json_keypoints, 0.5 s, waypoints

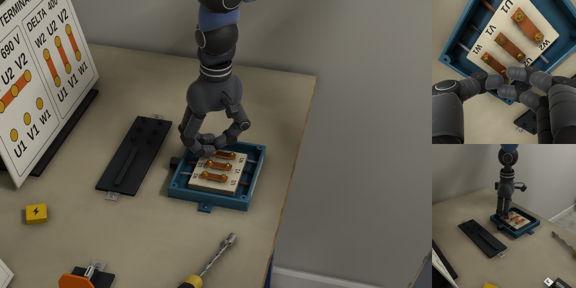R 709 -210 835, 3 -2 -100, 47 88 0, 0, tips 0 -12 160, 15 12 161, -15 1 156. Base. Camera -25 680 1718, 50 -62 -60, -77 -64 2
{"arm": {"points": [705.0, -207.5, 955.3, 704.1, -218.6, 835.4, 713.5, -200.9, 835.4], "thumb": [0.0, -12.1, 159.5], "index": [15.2, 12.4, 160.9], "middle": [-15.2, 0.5, 155.8]}, "base": [0.0, 0.0, 0.000]}

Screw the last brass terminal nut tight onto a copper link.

{"arm": {"points": [702.4, -207.0, 953.6, 693.0, -214.3, 833.8, 712.7, -210.8, 833.7], "thumb": [0.0, 2.9, 149.1], "index": [15.2, -4.7, 151.4], "middle": [-15.2, -2.6, 153.4]}, "base": [-0.3, 0.5, 0.000]}
